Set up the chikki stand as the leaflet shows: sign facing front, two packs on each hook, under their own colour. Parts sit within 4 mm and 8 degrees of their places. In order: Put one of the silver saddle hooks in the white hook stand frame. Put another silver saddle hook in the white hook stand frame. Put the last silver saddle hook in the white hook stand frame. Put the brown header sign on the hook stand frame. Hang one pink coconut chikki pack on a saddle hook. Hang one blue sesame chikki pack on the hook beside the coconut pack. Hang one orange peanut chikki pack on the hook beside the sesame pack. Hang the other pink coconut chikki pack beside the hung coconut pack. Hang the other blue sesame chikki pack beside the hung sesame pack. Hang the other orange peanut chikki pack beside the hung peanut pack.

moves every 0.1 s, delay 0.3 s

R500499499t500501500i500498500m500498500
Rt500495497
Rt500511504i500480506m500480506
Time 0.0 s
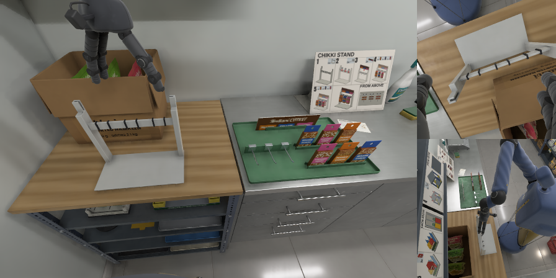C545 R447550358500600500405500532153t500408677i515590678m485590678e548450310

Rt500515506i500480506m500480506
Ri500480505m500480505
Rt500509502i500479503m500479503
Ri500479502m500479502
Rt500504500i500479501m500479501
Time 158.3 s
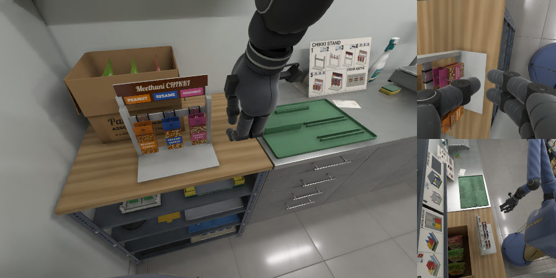C545 R516565328491594533524534409008t500480677i515510678m485510678e627456286

Rt500492502i500505501m500504501
R498499499t500492501i500505501m500504500
Rt500493501i500504501m500504501
Rt500493501i500505501m500504501
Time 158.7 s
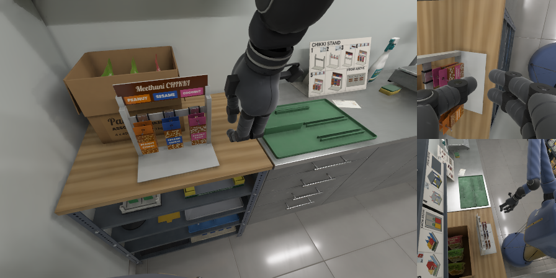C545 R516565328491594533524534409019t500472678i515513678m485513678e627456286

Rt500494500i500505501m500505501
Rt500494500
Rt500495499i500504500m500504500
Rt500494500i500504500m500504500
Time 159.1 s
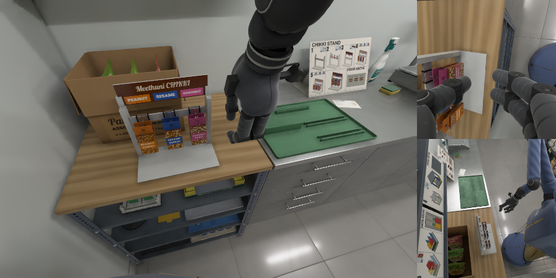C545 R516565328491594533524534409033t500464680i515519679m485518679e627456286

Rt500494499i500504500m500504500
Rt500494500i500505501m500505501
Rt500494500i500505501m500505501
Rt500494499i500505500m500505500
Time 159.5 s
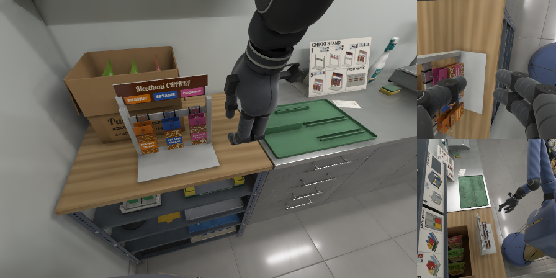C545 R516565328491594533524534409045t500457679i515524680m485523680e627456286

Rt500494499i500504500m500504500
Rt500494499i500504500m500504500
Rt500494499i500505500m500505500
Rt500494499i500505500m500505500
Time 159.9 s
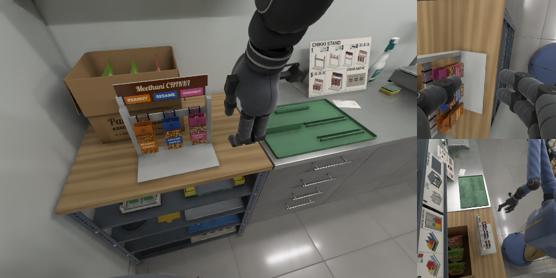C545 R516565328491594533524534409057t500449678i515529680m485528680e627456286

Rt500494499i500505500m500505500
Rt500495499i500505500m500505500
Ri500505500m500505500
Ri500505500m500505500
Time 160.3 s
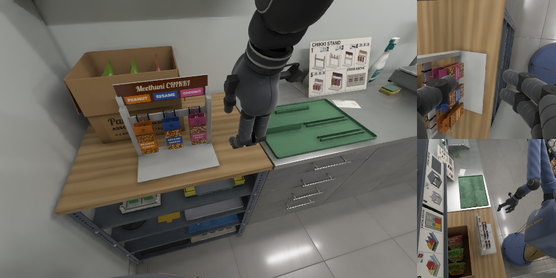C545 R516565328491594533524534409070t500442677i515535680m485534680e627456286

Ri500505500m500505500
Ri500505500m500505500
Ri500505500m500505500
Ri500505500m500505500
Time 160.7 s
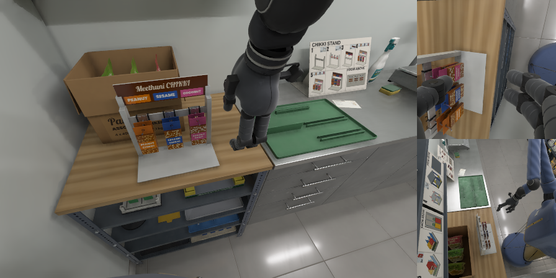C545 R516565328491594533524534409079t500438676i515540680m485539680e627456286

Ri500505500m500505500
Ri500504499m500505499
Ri500504499m500505499
Ri500504499m500505499
Ri500505499m500505499
Ri500505499m500506499
Ri500505499m500506499
Ri500506499m500506499
Ri500506499m500505499
Rm500504500
hold
Ri500501500
done
